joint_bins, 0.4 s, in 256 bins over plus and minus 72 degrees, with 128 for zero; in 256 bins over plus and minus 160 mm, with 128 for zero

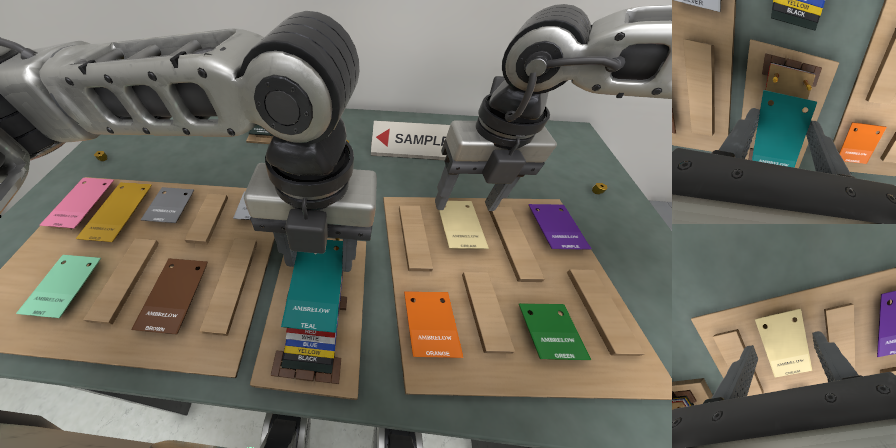R joints 104 40 -108 105 -82 79 -122, 434 -156 52, 0 0 -100, 8 -100 0, 66. L joints 84 25 -79 126 91 -100 100, 296 49 78, 0 0 -100, 0 -100 0, 57. Torso joints 358. Base. Head 6 52. Camera 115 8 374, 62 7 -78, 11 -99 0

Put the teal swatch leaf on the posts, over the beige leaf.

128 128 128 128 128 128 128 154 128 129 128 122 126 128 121 122 128 128 128 128 128 128
